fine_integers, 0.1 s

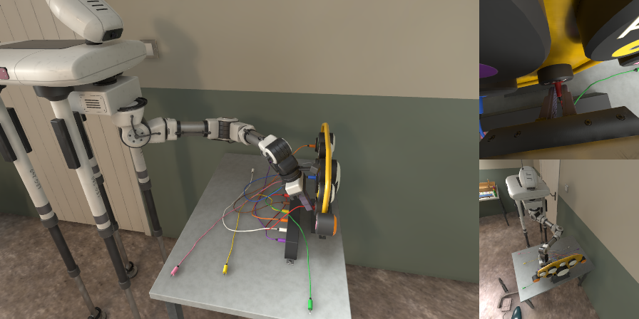R 885 -80 899, 49 0 -87, 0 -100 0, 11. Base. Camera 843 -855 1517, -20 84 -50, 98 22 -3
88500,-7957,89900,30381,35,7870,1091,0,0,0

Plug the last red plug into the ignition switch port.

88422,-8032,89793,30330,24,8043,2191,23,-4,-1
